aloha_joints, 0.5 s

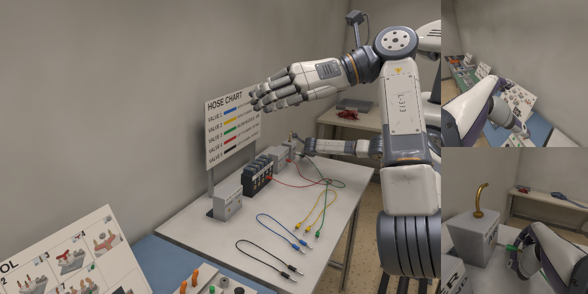R joints 31 38 -25 58 -13 -65 118, 629 -600 34, 45 -24 -86, -9 -97 22, 2, tips 18 34 106, 18 58 108, 7 45 63, -10 43 57, -22 42 52. L joints -56 85 127 133 77 -107 96, 342 434 615, 73 -16 -67, -41 -88 -24, 96, tips 15 12 123, 21 -106 124, 4 -106 125, -13 -107 122, -28 -104 102. Torso joints 812. Base. Camera 72 1041 773, 52 -77 -37, -83 -56 -1
[-0.982, 1.489, 2.214, 2.318, 1.336, -1.869, 1.679, 1.00, 0.015, 0.012, 0.123, 0.021, -0.106, 0.124, 0.004, -0.106, 0.125, -0.013, -0.107, 0.122, -0.028, -0.104, 0.102, 0.533, 0.655, -0.433, 1.015, -0.223, -1.142, 2.056, 0.02, 0.018, 0.034, 0.106, 0.018, 0.058, 0.108, 0.007, 0.045, 0.063, -0.010, 0.043, 0.057, -0.022, 0.042, 0.052, 0.812, 0.000, 0.000, 0.000]

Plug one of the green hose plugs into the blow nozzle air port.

[-0.982, 1.490, 2.215, 2.318, 1.336, -1.870, 1.680, 1.00, 0.015, 0.012, 0.123, 0.021, -0.106, 0.124, 0.004, -0.106, 0.125, -0.013, -0.107, 0.122, -0.028, -0.104, 0.102, 0.575, 0.630, -0.441, 0.952, -0.237, -1.118, 2.051, 0.00, 0.019, 0.039, 0.104, 0.019, 0.054, 0.106, 0.007, 0.044, 0.063, -0.010, 0.043, 0.057, -0.021, 0.041, 0.051, 0.812, 0.000, 0.000, 0.001]
